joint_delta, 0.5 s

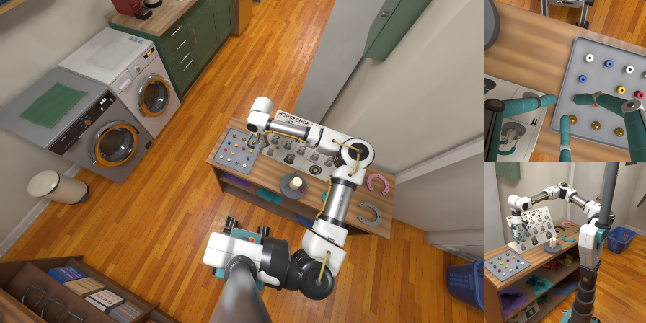R joints 106 16 -99 98 104 -84 15, 551 54 159, -1 -1 -100, 40 92 -1, 28, tips 0 -21 200, 18 10 199, -18 10 200. Torso joints 367. Base. Camera 62 9 1010, 40 11 -91, 25 -97 0

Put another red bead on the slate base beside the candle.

R410360465316439548461499t500500500i500500500m500499500 B500500500
